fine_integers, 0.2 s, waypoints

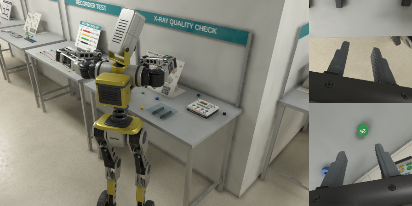R 509 -5 83, 0 0 -100, 88 48 -1, 48. L 440 355 115, 0 0 -100, -69 -72 0, 38. Base. Camera -1293 -584 984, 84 23 -49, 27 -96 0
50940,-471,8335,-16027,-27011,96,4788,44002,35524,11467,29125,-11705,13,3762,0,0,0

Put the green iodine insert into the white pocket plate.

51313,613,7846,-15632,-27267,-124,4788,43995,35485,11491,29122,-11704,15,3763,-18,-3,2
